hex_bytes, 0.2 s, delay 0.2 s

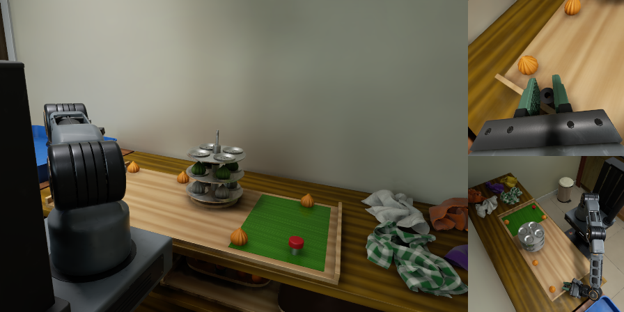R -425 408 1094, 83 50 27, 31 -1 -95, 23. Base. Camera 466, 2 30 95, 100 -7 0

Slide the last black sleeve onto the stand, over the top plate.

93F86C7EE800800800FF2800800800
